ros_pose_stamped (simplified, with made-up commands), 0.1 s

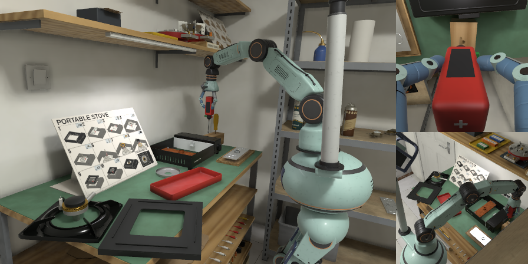R 586 -248 251, 2 0 -100, 83 -56 1, 41, tips 0 -31 145, 25 13 144, -23 12 145. Base. Camera -70 1167 443, 45 -87 -22, -89 -46 4
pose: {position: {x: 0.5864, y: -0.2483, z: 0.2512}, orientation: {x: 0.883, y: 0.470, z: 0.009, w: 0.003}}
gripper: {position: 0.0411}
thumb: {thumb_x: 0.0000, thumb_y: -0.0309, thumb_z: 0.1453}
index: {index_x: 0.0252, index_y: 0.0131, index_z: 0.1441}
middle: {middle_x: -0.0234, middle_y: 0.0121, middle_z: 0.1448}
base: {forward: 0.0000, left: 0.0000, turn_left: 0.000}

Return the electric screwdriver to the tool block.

pose: {position: {x: 0.5929, y: -0.2652, z: 0.2472}, orientation: {x: 0.883, y: 0.469, z: 0.008, w: 0.010}}
gripper: {position: 0.0258}
thumb: {thumb_x: 0.0010, thumb_y: 0.0003, thumb_z: 0.1293}
index: {index_x: -0.0057, index_y: -0.0158, index_z: 0.1181}
middle: {middle_x: -0.0023, middle_y: -0.0018, middle_z: 0.1335}
